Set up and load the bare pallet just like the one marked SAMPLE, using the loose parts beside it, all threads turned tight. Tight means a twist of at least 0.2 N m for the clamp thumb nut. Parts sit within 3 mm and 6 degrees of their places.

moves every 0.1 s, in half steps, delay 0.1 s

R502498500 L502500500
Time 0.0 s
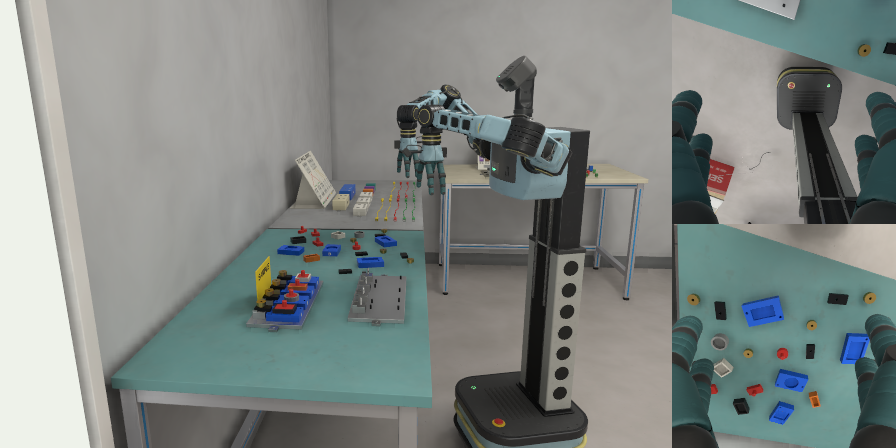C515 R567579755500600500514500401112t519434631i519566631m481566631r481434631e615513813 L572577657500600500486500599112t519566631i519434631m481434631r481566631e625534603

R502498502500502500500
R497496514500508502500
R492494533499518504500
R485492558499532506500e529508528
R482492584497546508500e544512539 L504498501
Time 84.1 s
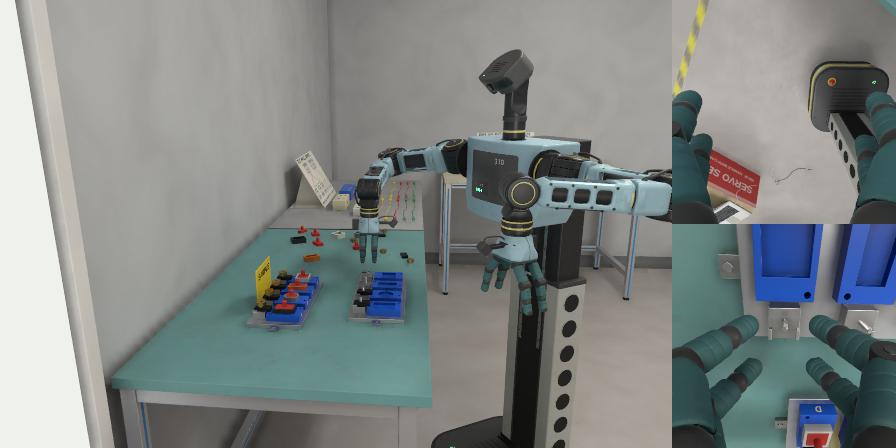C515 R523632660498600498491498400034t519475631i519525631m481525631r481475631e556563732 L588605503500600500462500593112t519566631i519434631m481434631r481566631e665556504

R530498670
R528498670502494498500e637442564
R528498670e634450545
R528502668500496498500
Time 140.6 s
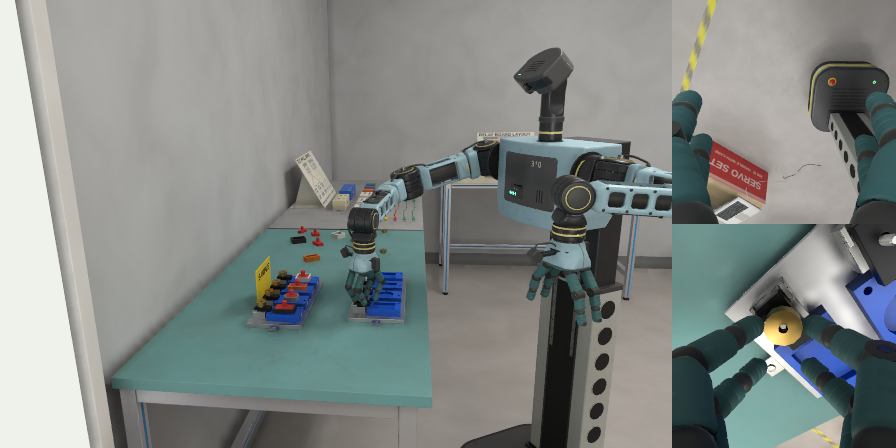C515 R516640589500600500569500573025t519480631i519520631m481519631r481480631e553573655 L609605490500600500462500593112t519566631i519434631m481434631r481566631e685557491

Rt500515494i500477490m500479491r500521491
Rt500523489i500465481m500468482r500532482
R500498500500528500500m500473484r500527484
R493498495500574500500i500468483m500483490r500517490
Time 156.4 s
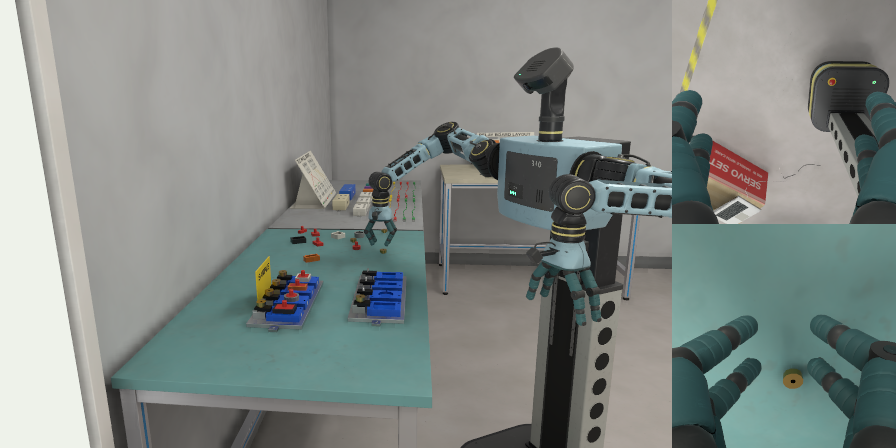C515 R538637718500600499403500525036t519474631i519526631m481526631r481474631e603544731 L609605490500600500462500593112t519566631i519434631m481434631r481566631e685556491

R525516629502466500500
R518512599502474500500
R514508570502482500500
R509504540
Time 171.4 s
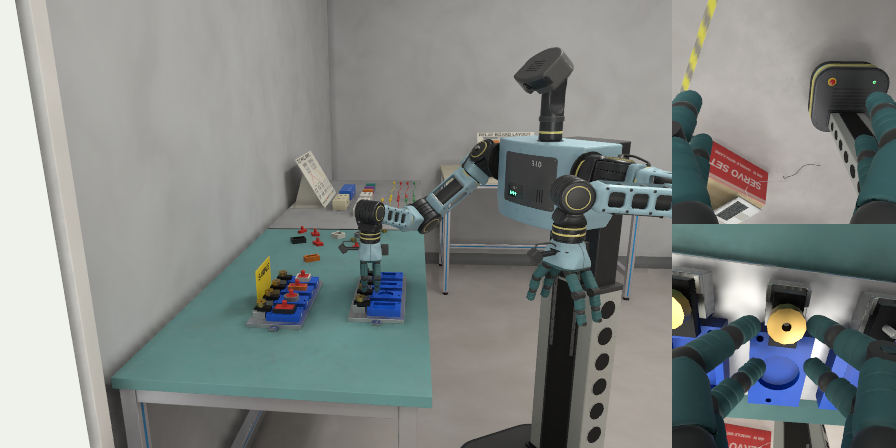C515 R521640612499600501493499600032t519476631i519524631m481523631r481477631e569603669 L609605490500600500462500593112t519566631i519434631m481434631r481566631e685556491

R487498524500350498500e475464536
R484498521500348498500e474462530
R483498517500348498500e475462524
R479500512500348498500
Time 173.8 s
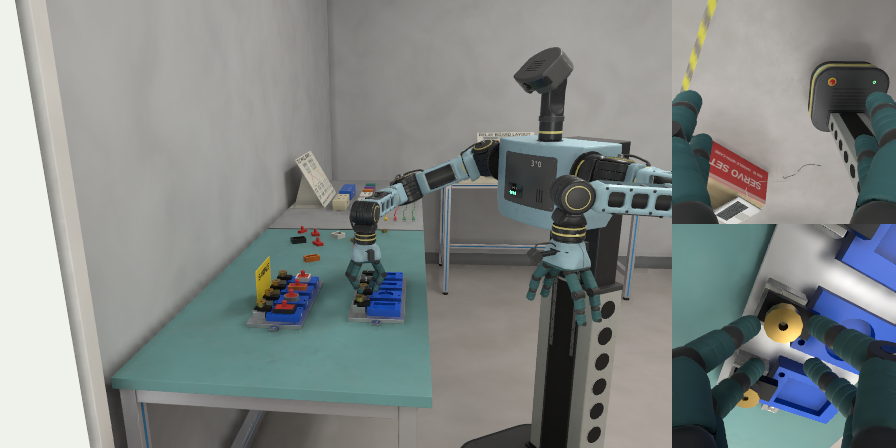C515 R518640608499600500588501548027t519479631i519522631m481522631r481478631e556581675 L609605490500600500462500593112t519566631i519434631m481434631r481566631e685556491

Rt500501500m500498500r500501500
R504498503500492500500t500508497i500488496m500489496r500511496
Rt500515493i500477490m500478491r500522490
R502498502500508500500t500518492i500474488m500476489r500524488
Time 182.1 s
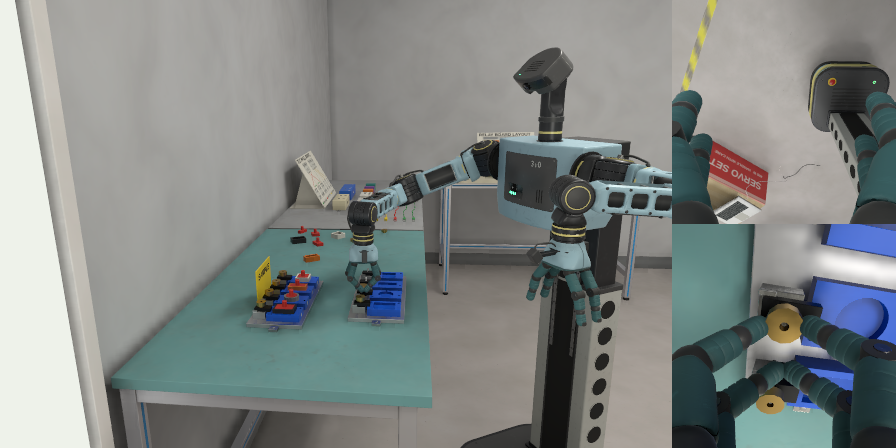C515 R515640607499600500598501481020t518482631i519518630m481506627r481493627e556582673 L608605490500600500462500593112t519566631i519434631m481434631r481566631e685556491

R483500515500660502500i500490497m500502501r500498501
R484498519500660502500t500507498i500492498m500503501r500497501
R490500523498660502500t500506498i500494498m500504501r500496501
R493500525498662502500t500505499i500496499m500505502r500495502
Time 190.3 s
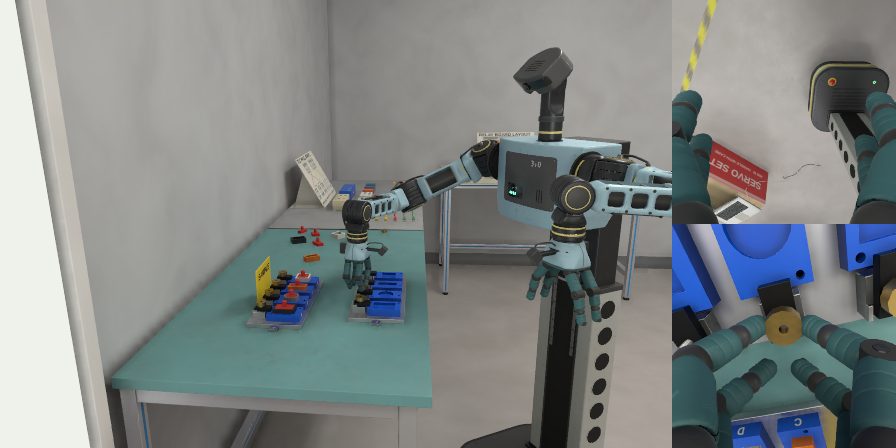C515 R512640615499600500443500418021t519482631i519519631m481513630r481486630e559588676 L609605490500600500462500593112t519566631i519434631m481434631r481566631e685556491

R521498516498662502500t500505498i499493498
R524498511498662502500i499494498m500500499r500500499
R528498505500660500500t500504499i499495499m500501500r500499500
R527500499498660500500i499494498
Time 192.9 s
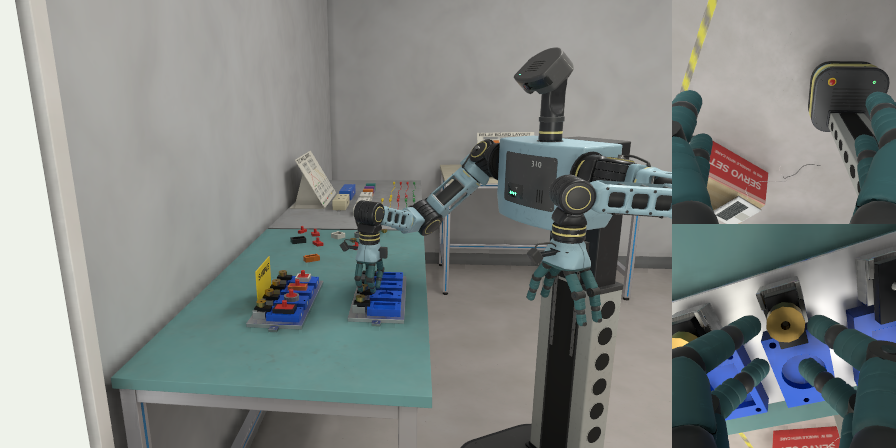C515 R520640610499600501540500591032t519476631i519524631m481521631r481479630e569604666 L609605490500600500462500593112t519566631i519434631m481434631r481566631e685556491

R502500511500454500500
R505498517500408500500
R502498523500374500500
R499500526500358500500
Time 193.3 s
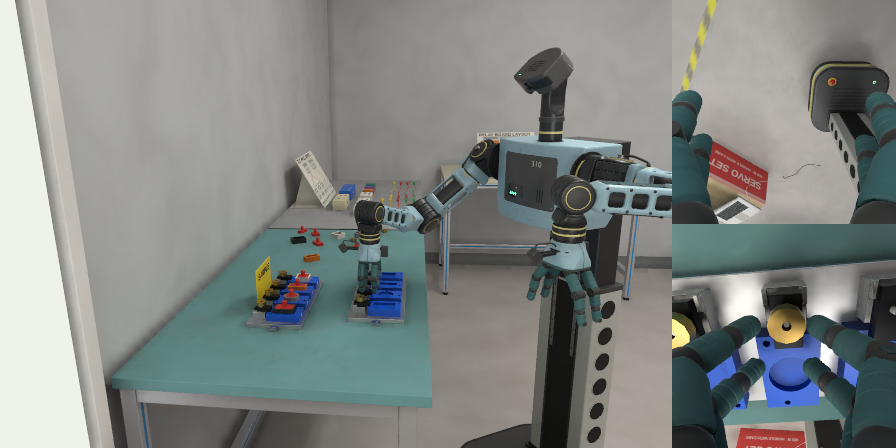C515 R521640611499600501502499600031t519476631i519524631m481523631r481477631e568602669 L609606490500600500462500593112t519566631i519434631m481434631r481566631e685556491

R495500528500352498500e478466543
R491500525500348498500
R486498522500348498500
R482498519500348498500
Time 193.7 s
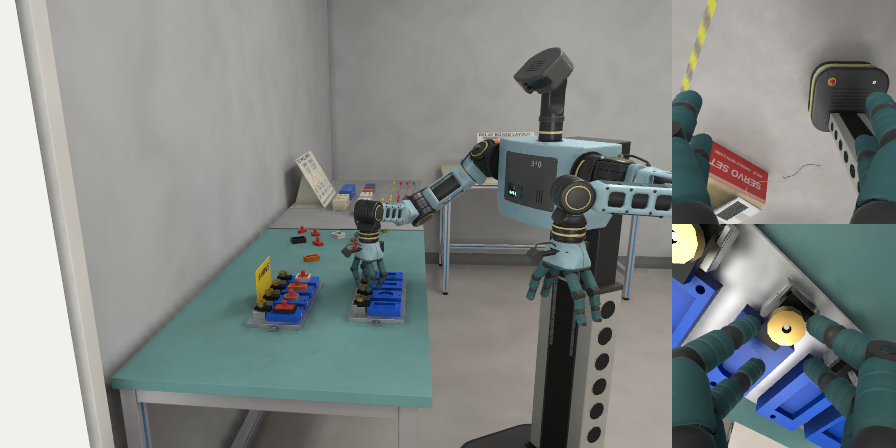C515 R519640615499600501428499569031t519476631i519524631m481523631r481477631e565597676 L609605490500600500462500593112t519566631i519434631m481434631r481566631e685556491

R479498514500348498500
R478500508500348498500
R477498504500348500500
R478498498500348500500
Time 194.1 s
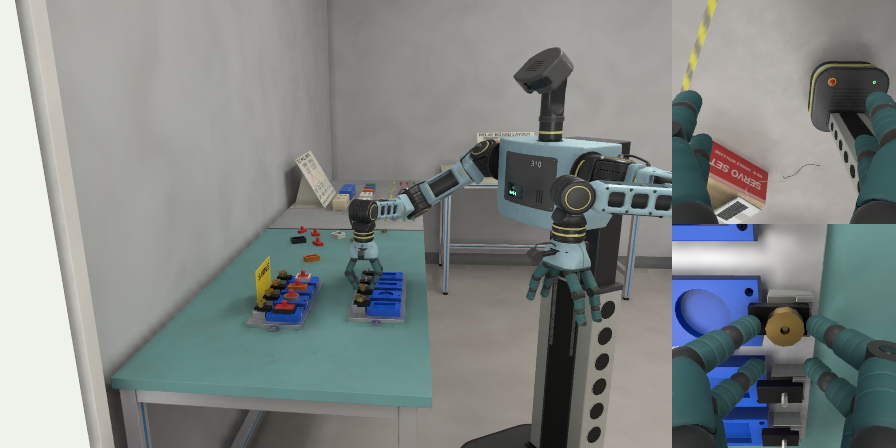C515 R516640616499600500400499492031t519476631i519524631m481523631r481477631e562592677 L609605490500600500462500593112t519566631i519434631m481434631r481566631e685556491

R481498494500348500500
R481498490500348500500
R484498485502348500500
R489498482502348500500e483472481
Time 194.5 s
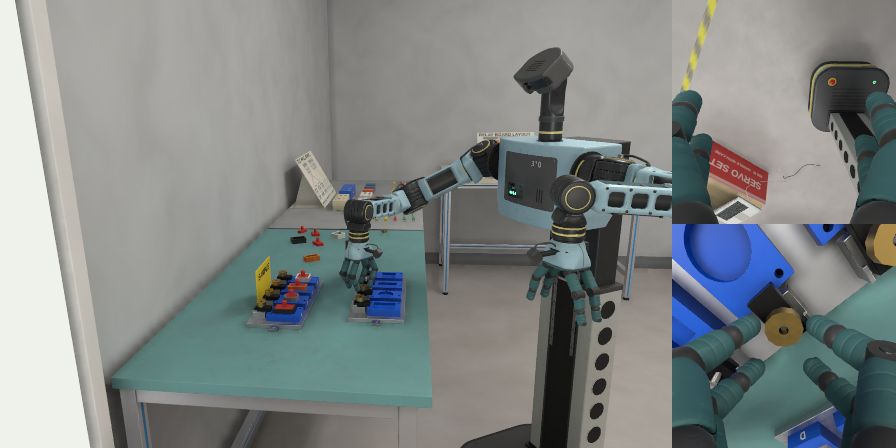C515 R512640615499600500440500420031t519476631i519524631m481523631r481477631e559588676 L609605490500600500462500593112t519566631i519434631m481434631r481566631e685556491

R494500479502348500500e483474481
R498498479500348500500e485476483
R502498480500348500500
R508498479500348500500
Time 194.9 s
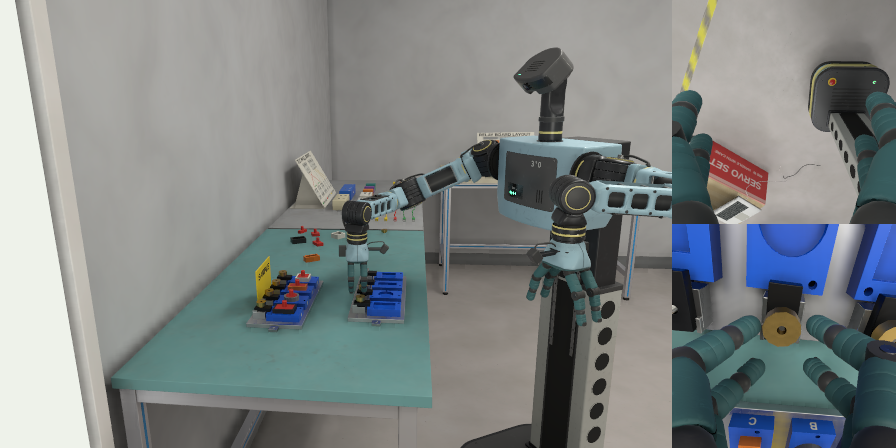C515 R512640611499600500520500402031t519476631i519524631m481523631r481477631e557584673 L609605490500600500462500593112t519566631i519434631m481434631r481566631e685556491

R513500482502348500500
R517498485502348500500
R521498488502348498500
R522498492500356498500t500505500i500495500m500495500r500504500
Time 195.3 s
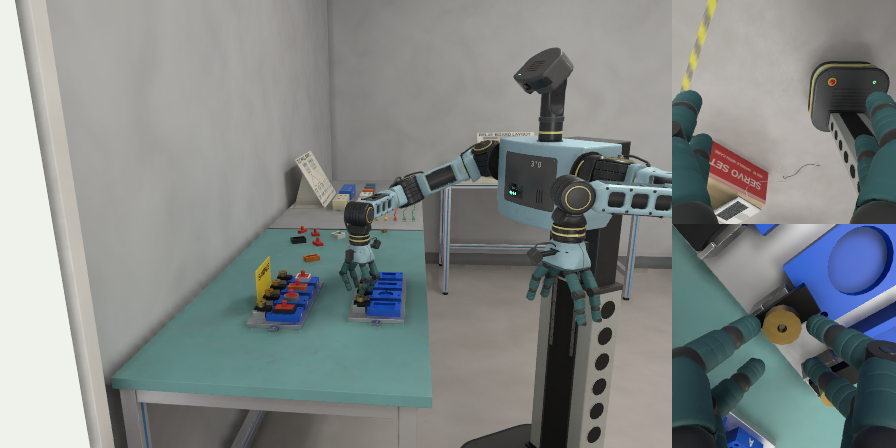C515 R514640608499600501586501449031t519476631i519524631m481523631r481477631e556583672 L609605490500600500462500593112t519566631i519434631m481434631r481566631e685556491

R517498495500394498500
R510500500500440500500t500505500i500495500m500495500r500504500
Rt500501500i500499500m500499500r500500501
Rt500507497i500490496m500490496r500509497
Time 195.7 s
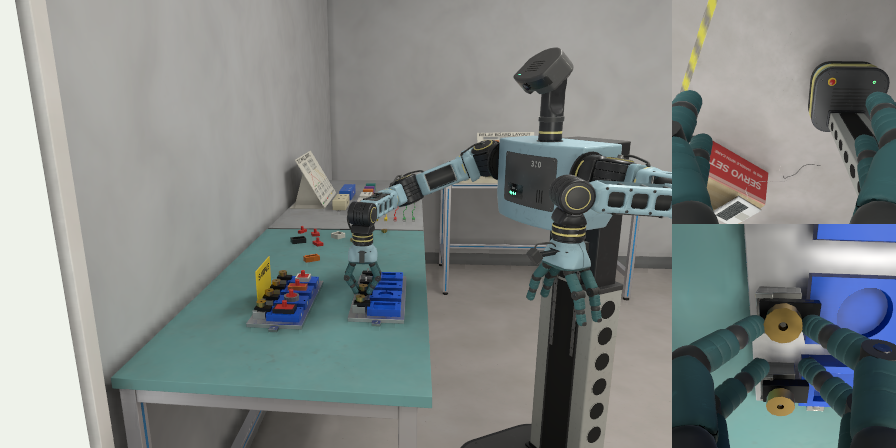C515 R516640607499600500600501493024t519480631i519520631m481518631r481480631e556582673 L609605490500600500462500593112t519566631i519434631m481434631r481566631e685556491

Rt500515494i500478491m500479491r500521492
R502500502500506500500t500520491i500470485m500473486r500528486
R495498505500544500500i500472486m500480489r500520489
R488498508500586500500t500519493i500473487m500487494r500513493e499500492
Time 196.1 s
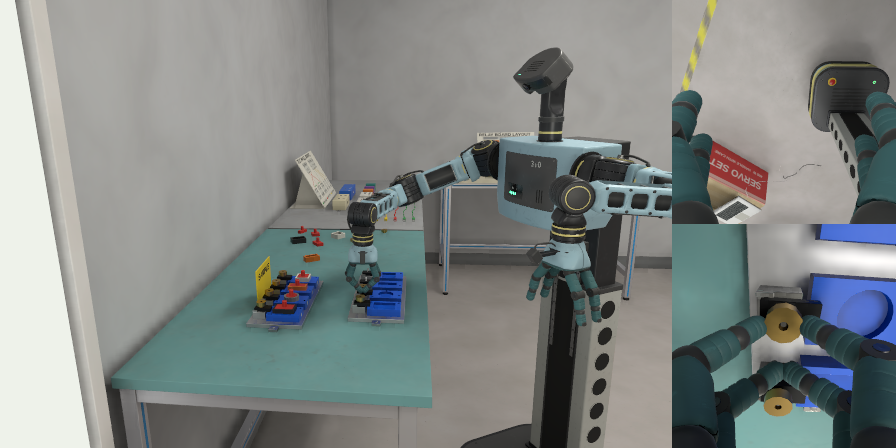C515 R515640607499600500600501491020t519482630i519518630m481505626r481494626e556582673 L609605490500600500462500593112t519566631i519434631m481434631r481566631e685556491

R484498509498620500500t500517494i500475489m500489495r500511495
R483498513498636502500t500516494i500476489m500490495r500510495
R487498518498642502500t500515495i500478491m500491496r500509496
R490498521500642502500t500514495i500480492m500493497r500507497
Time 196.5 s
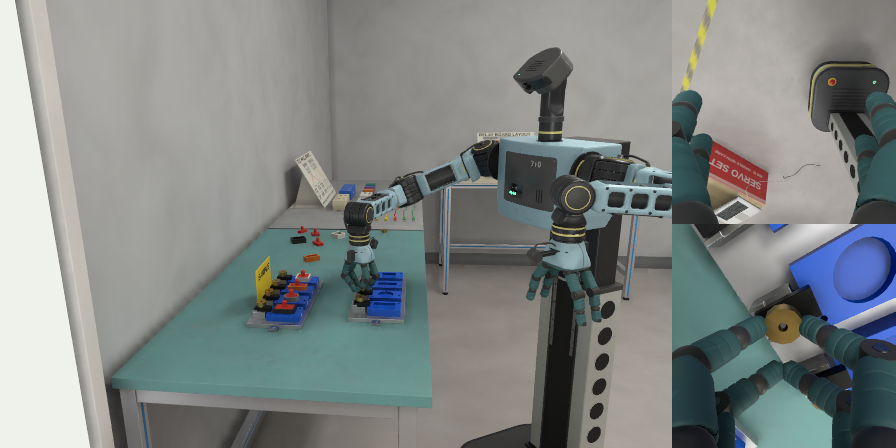C515 R512640609499600500568501427020t518481630i519517630m481505626r481493627e556583672 L608605490500600500462500593112t519566631i519434631m481434631r481566631e685556491

R494498523500644500500t500513496i500481493m500495498r500506498
R498498524500644500500t500512496i500483493m500496498r500505498
R502498525498644500500i500484494m500497499r500504498
R508500524498644502500t501511497i500485495m500498499r500503499e509514516
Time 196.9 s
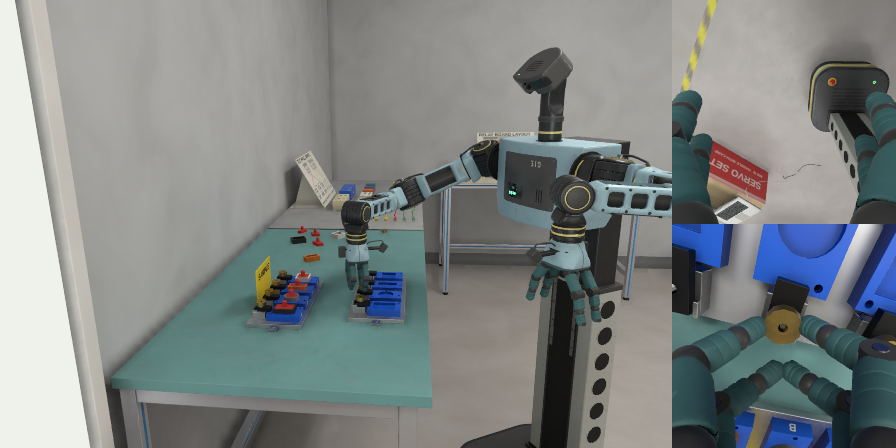C515 R511640612499600500506500400020t518481631i519517631m481505627r481493627e557585673 L608605490500600500462500593112t519566631i519434631m481434631r481566631e685556491

R512500523500644502500t501510497i500486495m500499499r500502499
R514500521500644500500r500501499
R519500518498644500500t500508498i500487496m500499500
R522500514498644500500i500488496m500500501r500499500
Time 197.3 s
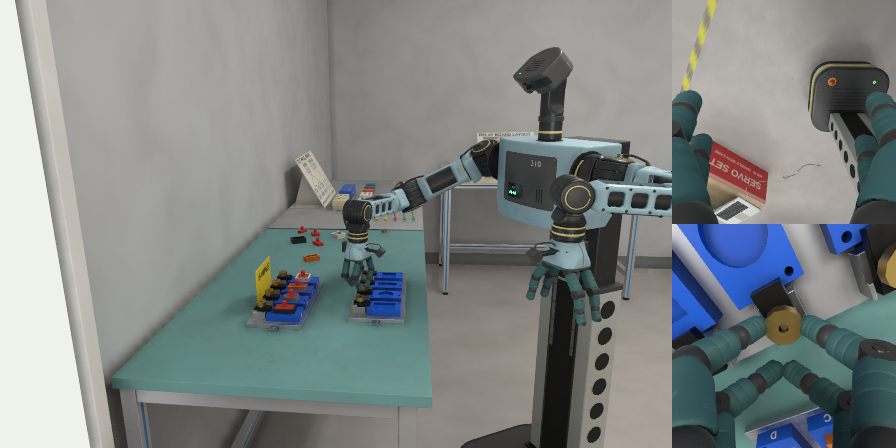C515 R512640615499600500433500426020t518482631i519518631m481506627r481492627e559588676 L609605490500600500462500593112t519566631i519434631m481434631r481566631e685556491

R524500511500644502500
R523500506500636500500t500507498m500501500
R518500503500600500500t501506498i499489496m500502500r500499500
Rt501505499i499490497m500503501r500498501
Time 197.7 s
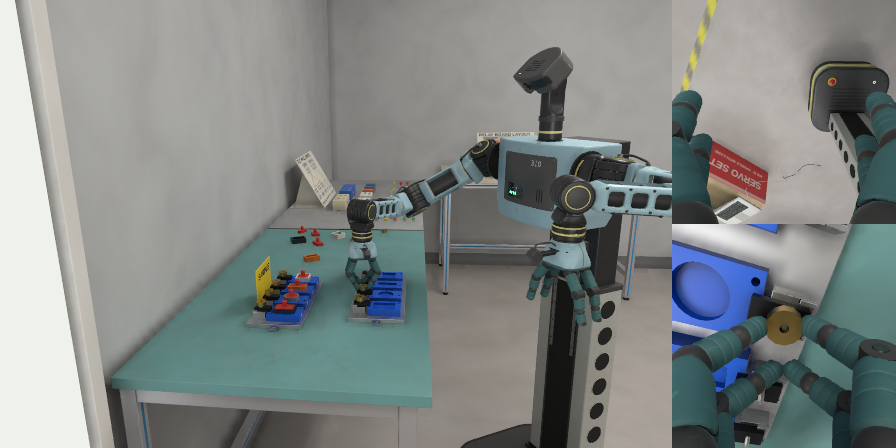C515 R516640617499600500400499500020t518482631i519519631m481507628r481491627e562593678 L609605490500600500462500593112t519566631i519434631m481434631r481566631e685556491

R506500501500524500500i499491497m500503501r500497501
Ri499491497m500502501r500498501
Ri499491497
Ri499491497
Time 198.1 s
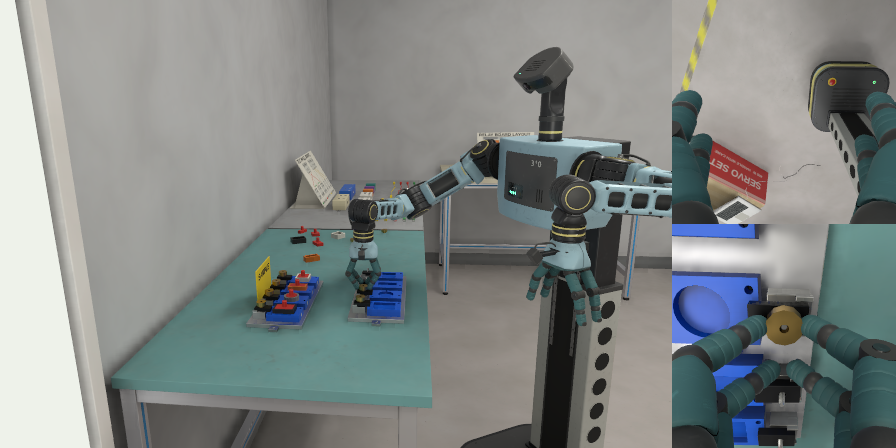C515 R516640617499600501401499511021t519482631i519519631m481510629r481489628e563593677 L609605490500600500462500593112t519566631i519434631m481434631r481566631e685556491

Rt500506498i499488496m500498499r500502499
Rt500513495i499478491m500489495r500511495
Rt500519491i499469484m500479488r500521489
Rt500520491i499468483
R504498501500508500500t500520491i499468483m500483490
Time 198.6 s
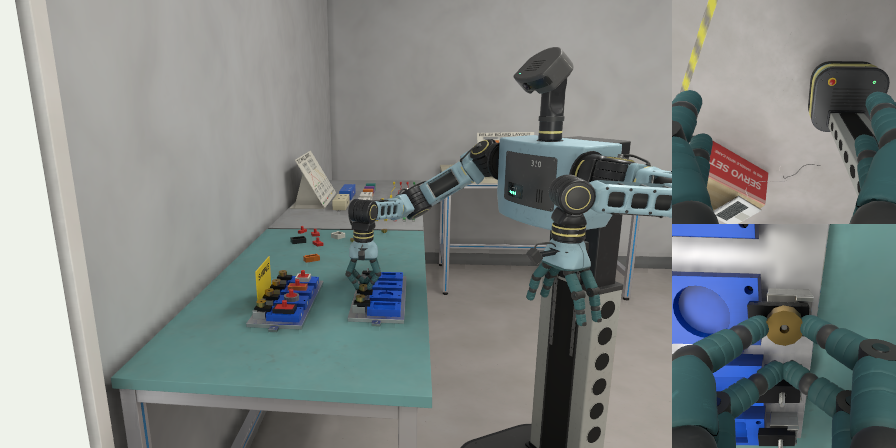C515 R517641617499600501401499511019t519483630i519518631m481505627r481494626e563593677 L609605490500600500462500593112t519566631i519434631m481434631r481566631e685556491

R508498499500546502500e502504500
R515498497498588502500t500519492i499468484
R520498493498622502500
R520498489498638500500
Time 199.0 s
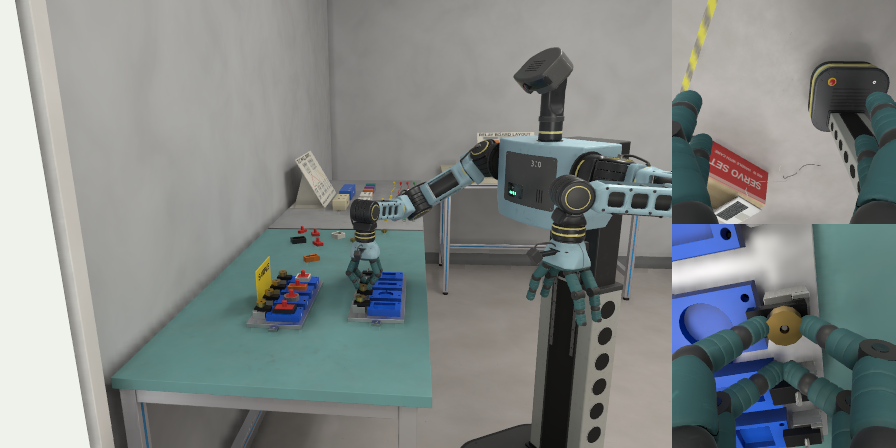C515 R518641616499600500408499538019t518483630i519518631m481505627r481494626e563594678 L609605490500600500462500593112t519566631i519434631m481434631r481566631e685556491

R517498485498644500500
R515498483498638500500
R510498488500602500500
R507498493i499469484m500484491
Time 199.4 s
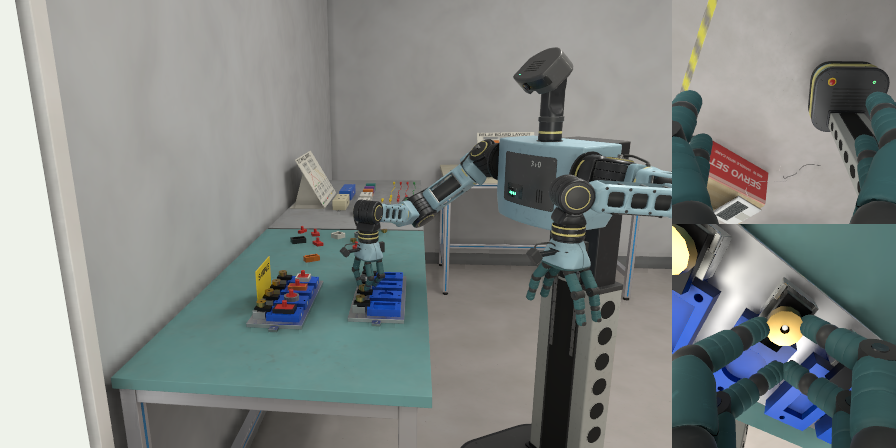C515 R520641614499600500459500591019t518483630i519518631m481505627r481494626e566599674 L608605490500600500462500593112t519566631i519434631m481434631r481566631e685556491

R505498497500526500500t501518493i499469485r500515492
R504498501
Ri499469485m500485492
Ri499470485
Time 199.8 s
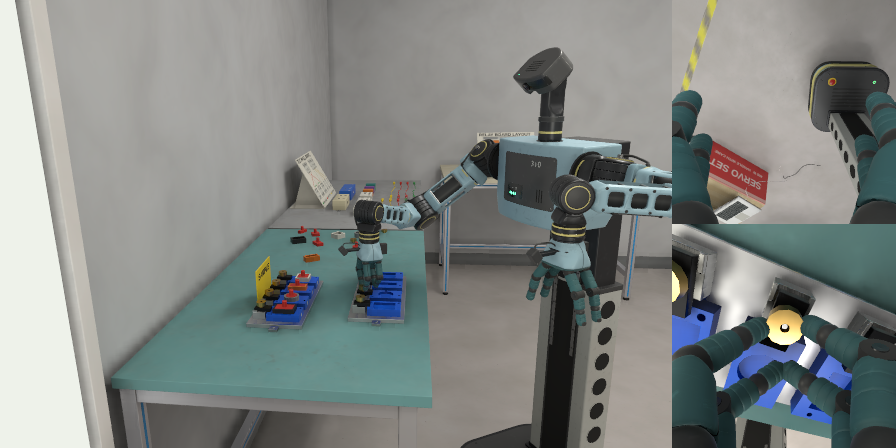C515 R520640613500600500476499597019t518483630i519518631m481505627r481494627e567601672 L609605490500600500462500593112t519566631i519434631m481434631r481566631e685556491

R502498500500504502500t501517493i499471485m500486492r500514492
R503498496500526502500i499471486m500487492r500513493
R503498494500546500500t501516494i498472487m500487493e502504488
R503498494500544500500i498472487r500512494
R503498496500530500500i498472487m500488493
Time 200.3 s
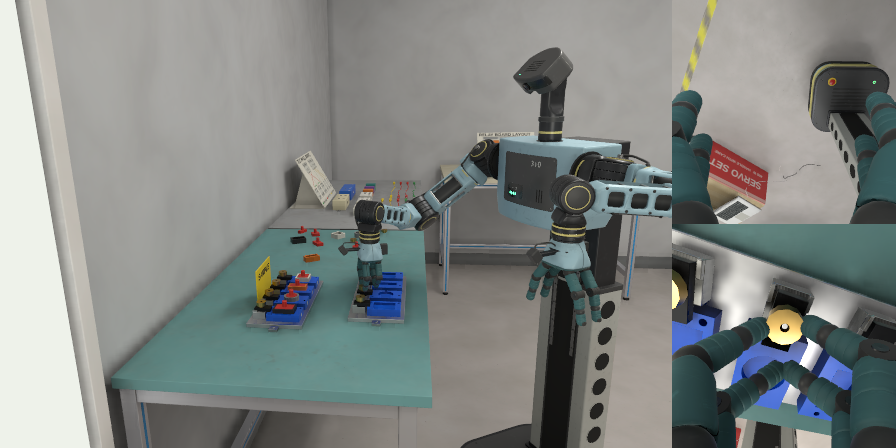C515 R521640612499600501489499599019t517483631i519518631m481505627r481494627e568601671 L609605490500600500462500593112t519566631i519434631m481434631r481566631e685556491

Ri498472487
Rt502516494i498472487
Ri498472487m500488494
Rt501515494i498472487m500489494r500511494
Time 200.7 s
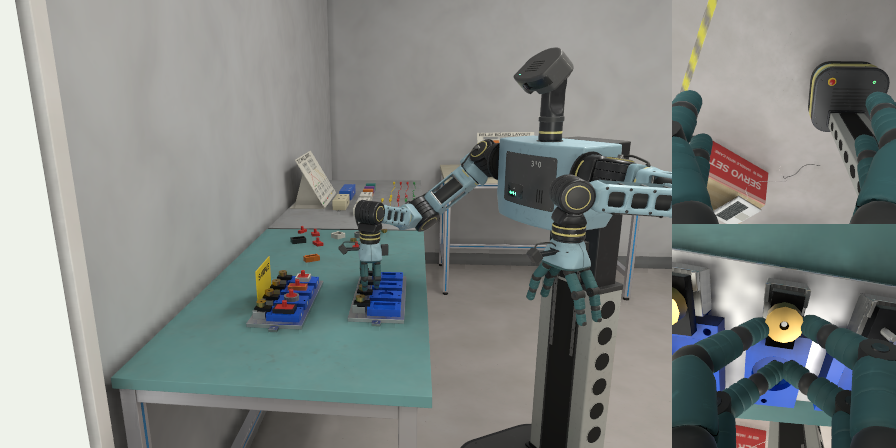C515 R521640612499600501498499600019t518483631i519519631m481505627r481494627e568602671 L609605490500600500462500593112t519566631i519434631m481434631r481566631e685556491

Rt501511496i498479491m500492496r500508496
Rt500504499i499493498m500497499r500503499
Rt500499500i500501500m500501500r500499500
Rt500497500i500503500m500503500r500497500
Rt500495500i500504500m500505500r500495500
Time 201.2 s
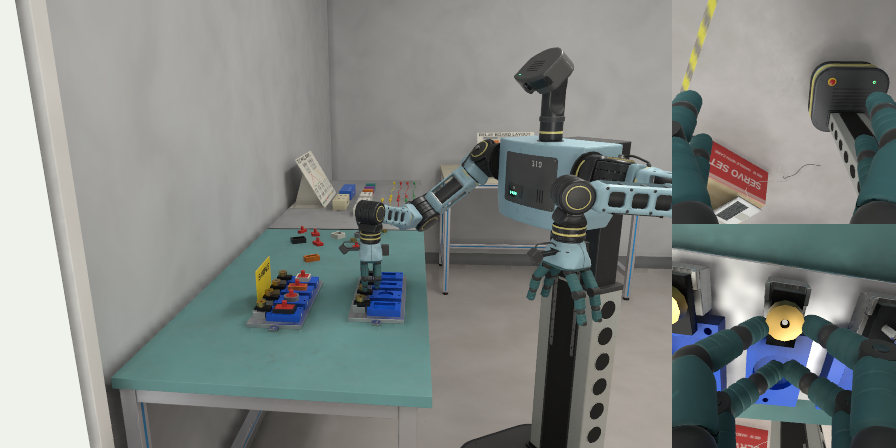C515 R521640612500600501499499600021t518482631i519520632m481506628r481493627e568602670 L609605490500600500462500593112t519566631i519434631m481434631r481566631e685556491

Rt500493500i500505499m500512502r500489502
Rt500495500m500513503r500488503
Rt500499500i500501500m500511503r500490503
R501500504500492500500i500499500m500507502r500493502
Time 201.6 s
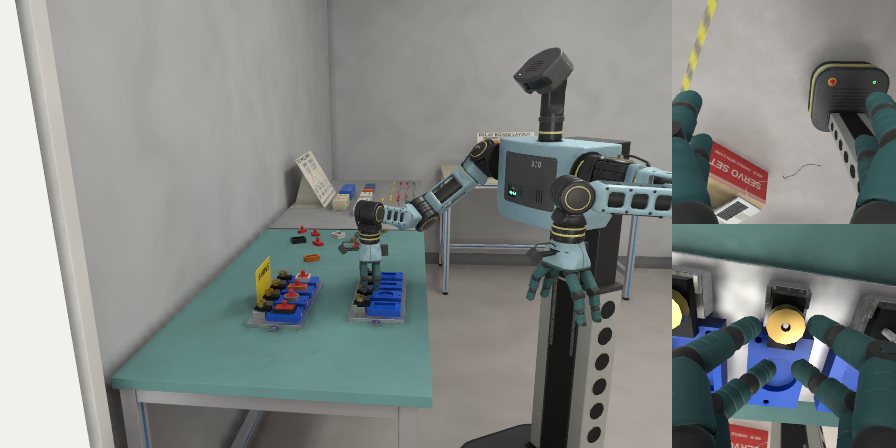C515 R521640612499600501499499600033t518476631i519525631m481515629r481484629e568601670 L609606490500600500462500593112t519566631i519434631m481434631r481566631e685556491

R500500510500450500500m500504501
R497500518500402500500m500503501
R494498523500366500500i500499500
R489498524500348498500
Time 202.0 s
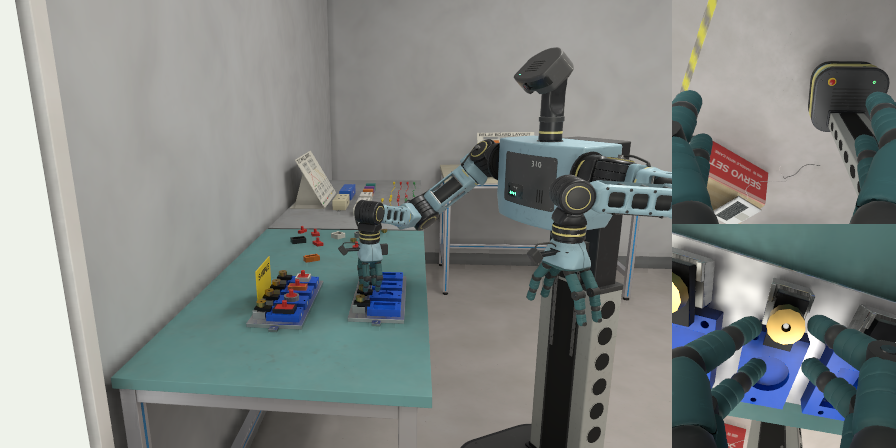C515 R520640613499600501468499595031t518477631i519524631m481522631r481478631e566599674 L609605490500600500462500593112t519566631i519434631m481434631r481566631e685556491

R484500521500342498500m500501500
R481500517500340498500r500499500e478462522
R477498512500340498500e477460514
R477498506500340498500
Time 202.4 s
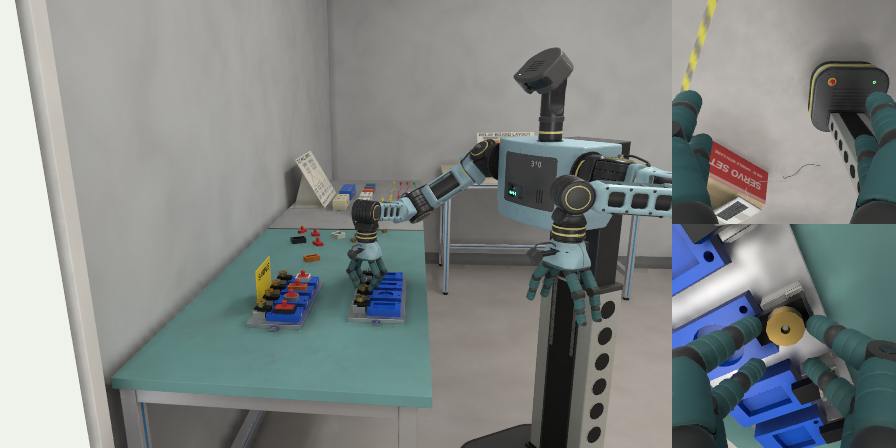C515 R518641616499600501407499536031t518477631i519524631m481523631r481477631e563594677 L609605490500600500462500593112t519566631i519434631m481434631r481566631e685556491

R477498502500340500500
R478498498500348500500t501505500i500495500m500495500r500504500
R484498497500388500500
R492498499500436500500t500505500i500495500m500495500r500504500
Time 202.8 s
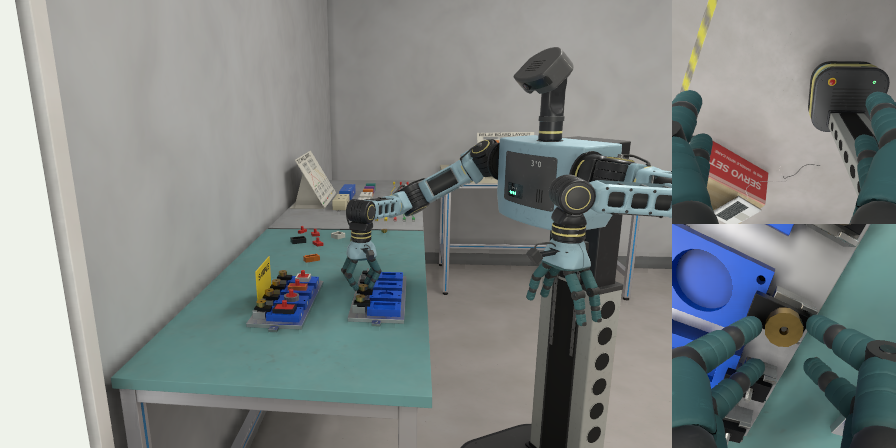C515 R514640616499600500412499453026t518479631i519522631m481522631r481478631e560589677 L609605490500600500462500593112t519566631i519434631m481434631r481566631e685556491

Rt500499500i500495500m500495500r500504500
Rt500499500i500499500m500495500r500504501
Rr500504501
Rt500506498i500490497m500492497r500507498
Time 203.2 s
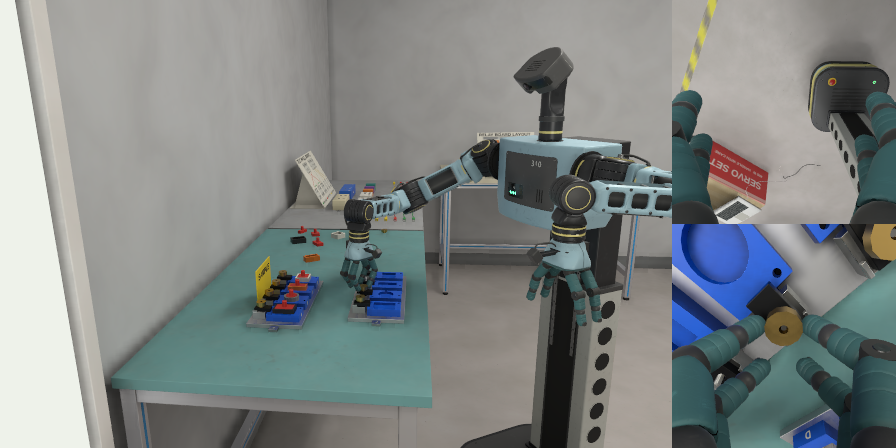C515 R513640615499600500422500437025t519479631i519520632m481516631r481483631e560589677 L609605490500600500462500593112t519566631i519434631m481434631r481566631e685556491

Rt500517493i500473488m500478489r500522489
Rt500526487i500461477m500466478r500533478
Rt500526487i500460475m500471480r500529480
R502498502500506500500m500476483r500524484
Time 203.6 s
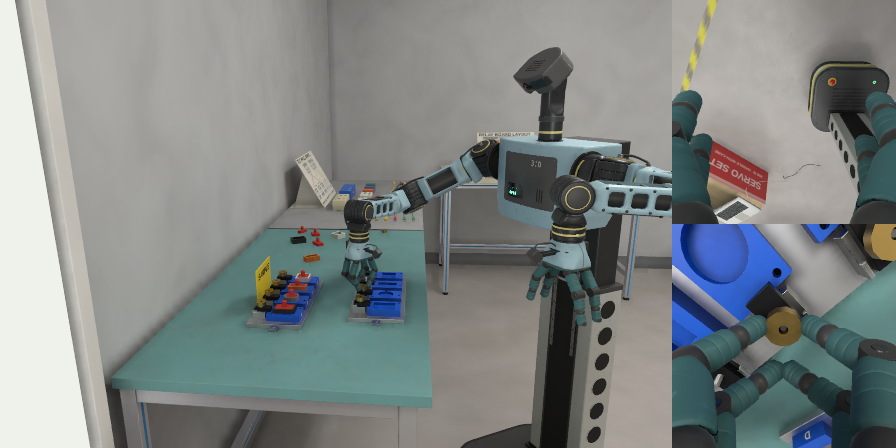C515 R513641615499600500422500437020t519482630i519518631m481504626r481494627e560589677 L609605490500600500462500593112t519566631i519434631m481434631r481566631e685556491

R507498505500536500500i500461476m500476484
R511498508500572500500t499525488
R517498509500598500500t499524489m500477484
R519498508500606500500i500463477r500523485
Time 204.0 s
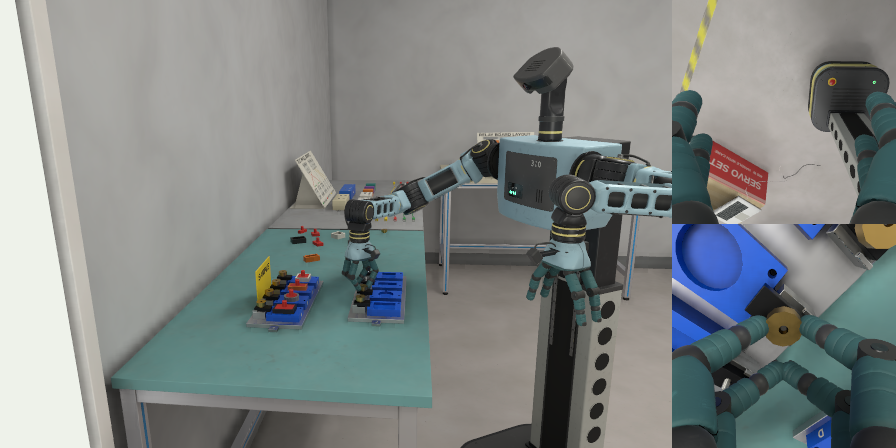C515 R514641616499600500413499451018t519483630i519517631m481504626r481494627e560590677 L609605490500600500462500593112t519566631i519434631m481434631r481566631e685556491

R515498505498580500500i500463478m500478485
Rt501523490i500464478r500522486e502504502
R506498503500520500500t502522490i500464479m500479486
Rr500521487
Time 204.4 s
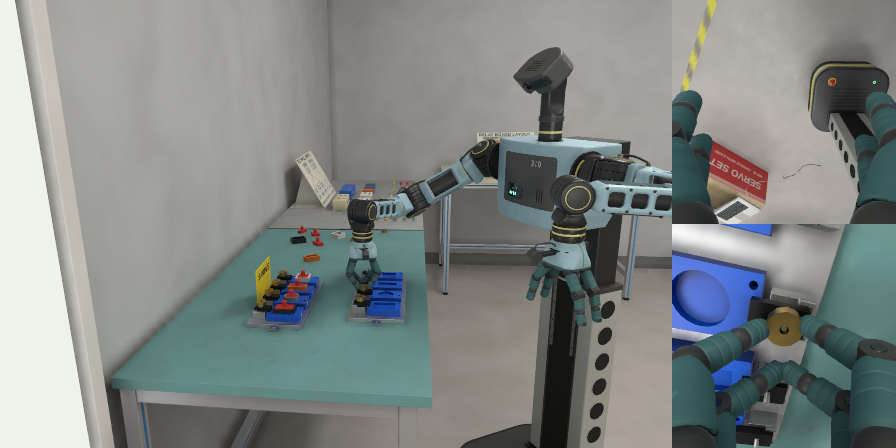C515 R516640616499600500400499496019t517483630i519518631m481504626r481494627e562592678 L609606490500600500462500593112t519566631i519434631m481434631r481566631e685556491

hold
Ri499465479m500480487r500520487
Rt501517493i499472486m500484491r500516491
Rt500506498i500490496m500495497r500506497
Rt500499500i500501500m500501500r500499500
Rt500497500i500503500m500503500r500497500
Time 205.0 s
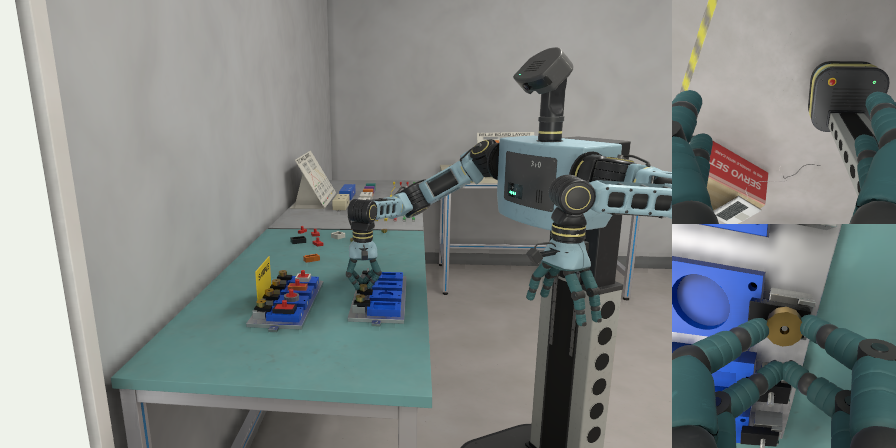C515 R516640616499600501400499497020t517482630i519519631m481505627r481493627e562592678 L609605490500600500462500593112t519566631i519434631m481434631r481566631e685556491

Rt500495500i500504500m500504500r500495500
Rt501492500i500505499m500513502r500488502
Rt501494501m500515503r500487503
Rt501498501i500502500m500513503r500489503
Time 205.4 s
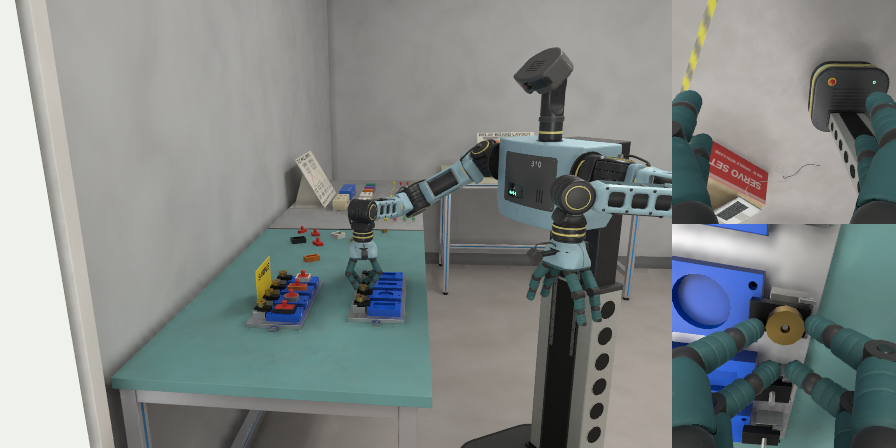C515 R516640617499600501400499498032t517476630i519524631m481513628r481486628e562592678 L609605490500600500462500593112t519566631i519434631m481434631r481566631e685556491

Rt501501501m500509502r500493502
Rr500496501
Rm500503501r500497501
hold
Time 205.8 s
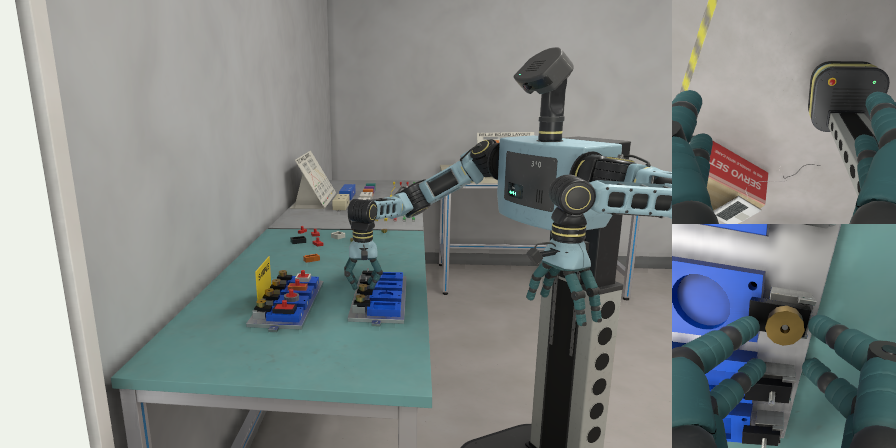C515 R516640617499600501400499498034t518475631i519525631m481523630r481477631e562592678 L609605490500600500462500593112t519566631i519434631m481434631r481566631e685556491

hold
R501488504t500498500i500501500m500502500r500498500
R502474509r500498500
R503456527500496500500
R505446550500492500500
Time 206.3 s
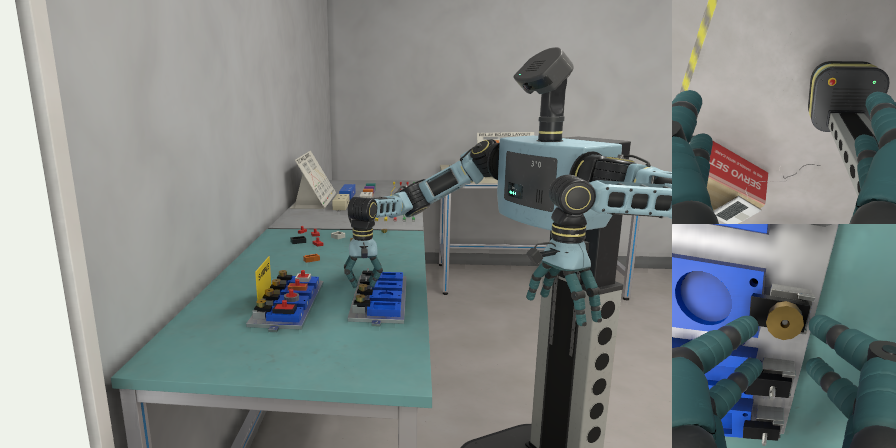C515 R516637618499600501400499498036t518474631i519526631m481526631r481474631e562591679 L609606490500600500462500593112t519566631i519434631m481434631r481566631e685556491

R509454585500486500500
R511470616500480500500
R515484641500476500500
R516494655500472498500
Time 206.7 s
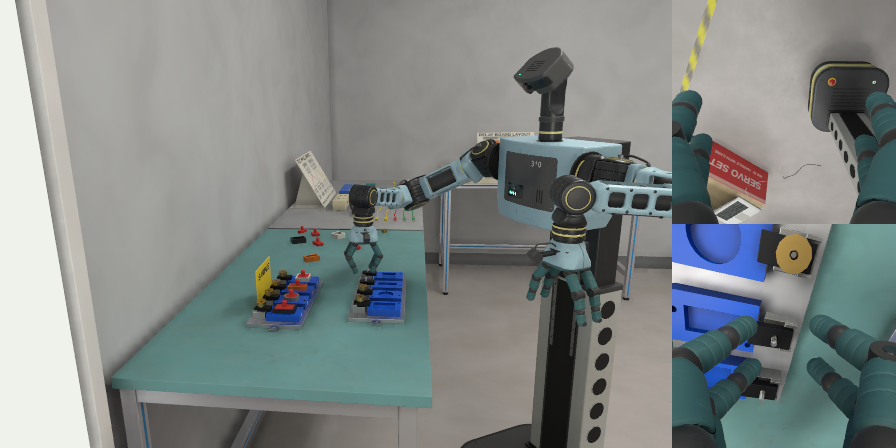C515 R517631633498600500401498488036t518474631i519526631m481526631r481474631e565588693 L609605490500600500462500593112t519566631i519434631m481434631r481566631e685556491

R517498664500472498500
R516502666500470498500
R516510666500470498500
R515520661502472498500
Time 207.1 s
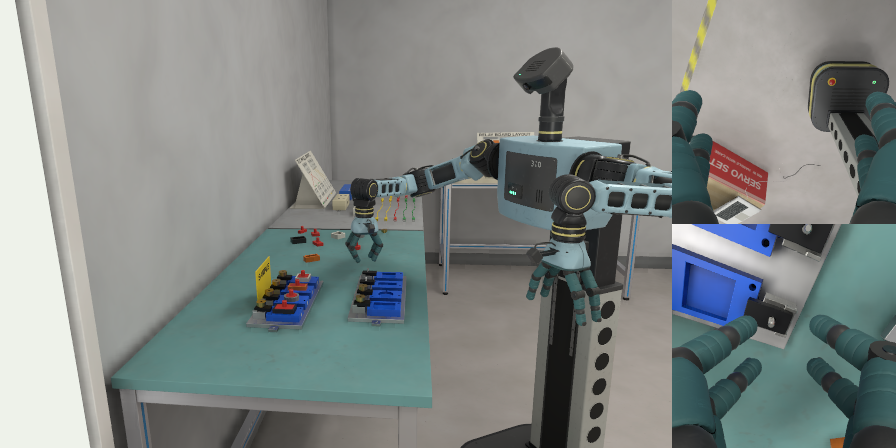C515 R519632656499600500403499475036t518474631i519526631m481526631r481474631e572582708 L609605490500600500462500593112t519566631i519434631m481434631r481566631e685556491

R515532649502474500500
R512540632502476500500
R509536603500482500500
R507526572500488500500
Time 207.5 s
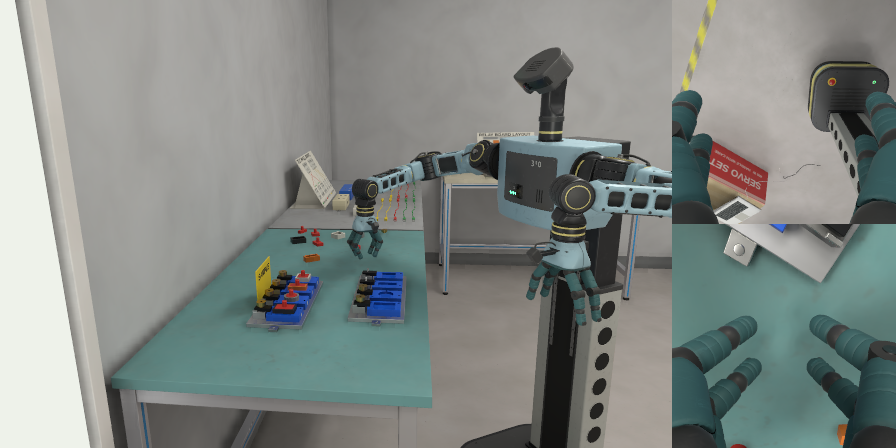C515 R521637679499600500408499461036t518474631i519526631m481526631r481474631e582570722 L609605490500600500462500593112t519566631i519434631m481434631r481566631e685556491

R505516542
hold
hold
hold
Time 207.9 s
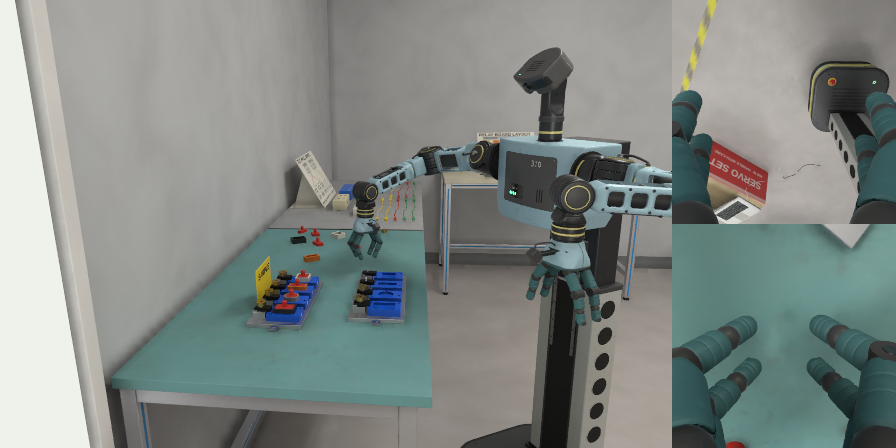C515 R521640686499600500410499457036t518474631i519526631m481526631r481474631e585565725 L609605490500600500462500593112t519566631i519434631m481434631r481566631e685556491

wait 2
B499493500
R502498500 B498482500
B497469500
B496458500
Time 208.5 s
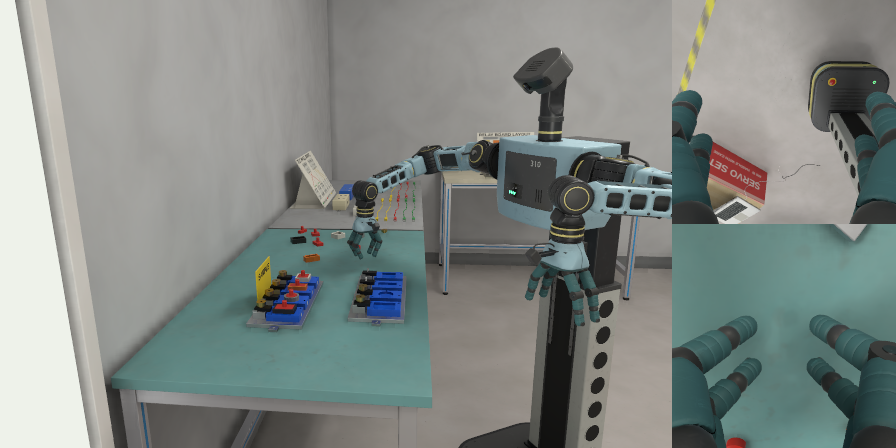C515 R520639690499600500410499457036t518474631i519526631m481526631r481474631e583565732 L608606494500600501462499593112t519566631i519434631m481434631r481566631e683556498

B495449500
B495444500
B494442500
B494443500
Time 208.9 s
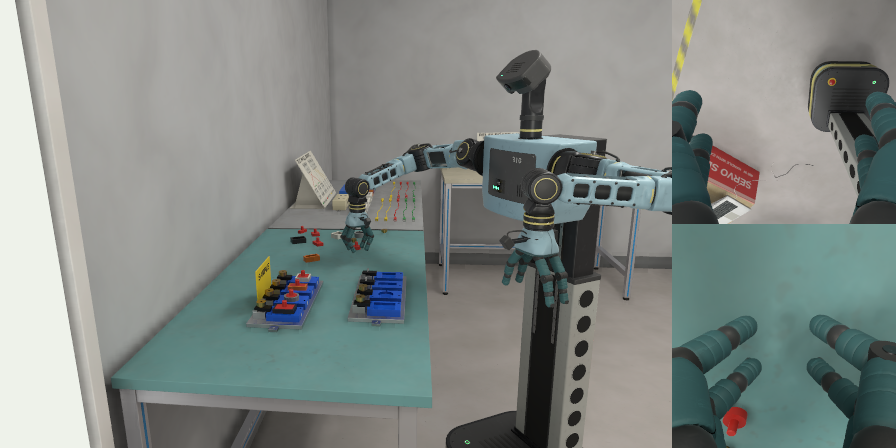C515 R514640711499600500409499458036t518474631i519526631m481526631r481474631e578565749 L601605514500600500463500593112t519566631i519434631m481434631r481566631e678556515

B495447500
B496454500
B496463500
B497474500
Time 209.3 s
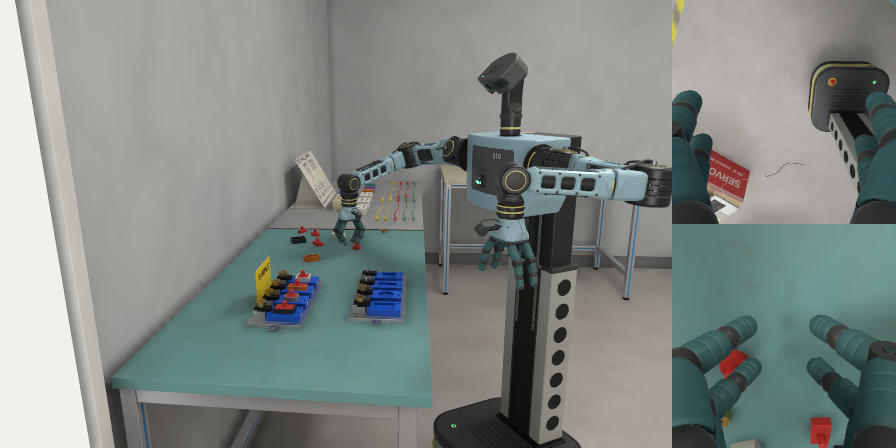C515 R507640735499600499410499457036t518474631i519526631m481526631r481474631e571565775 L594605539500600500463500593112t519566631i519434631m481434631r481566631e670556541

B499486500
hold
hold
hold
